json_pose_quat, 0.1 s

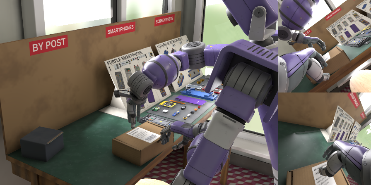R 533 8 104, 0 0 -100, 64 -77 0, 35, tips 15 23 124, 21 74 126, 4 72 126, -13 72 121. L 357 7 64, 49 -3 -87, -87 6 -49, 23, tips 16 -29 124, 21 -67 126, 4 -67 125, -12 -67 121. Base. Camera -130 1001 662, 51 -79 -34, -84 -54 2
{"right": {"position": [0.533, 0.008, 0.104], "rotation": [0.002, -0.939, -0.343, 0.000], "gripper": 0.035, "thumb": [0.015, 0.023, 0.124], "index": [0.021, 0.074, 0.126], "middle": [0.004, 0.072, 0.126], "ring": [-0.013, 0.072, 0.121]}, "left": {"position": [0.357, 0.007, 0.064], "rotation": [0.175, -0.659, 0.708, -0.183], "gripper": 0.023, "thumb": [0.016, -0.029, 0.124], "index": [0.021, -0.067, 0.126], "middle": [0.004, -0.067, 0.125], "ring": [-0.012, -0.067, 0.121]}, "base": [0.000, 0.000, 0.000]}

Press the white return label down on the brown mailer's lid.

{"right": {"position": [0.538, 0.008, 0.107], "rotation": [0.002, -0.942, -0.335, -0.001], "gripper": 0.034, "index": [0.021, 0.072, 0.125], "middle": [0.004, 0.072, 0.125]}, "left": {"position": [0.361, 0.000, 0.043], "rotation": [0.137, -0.656, 0.726, -0.151], "thumb": [0.015, -0.027, 0.124], "index": [0.021, -0.065, 0.125], "ring": [-0.012, -0.067, 0.122]}}
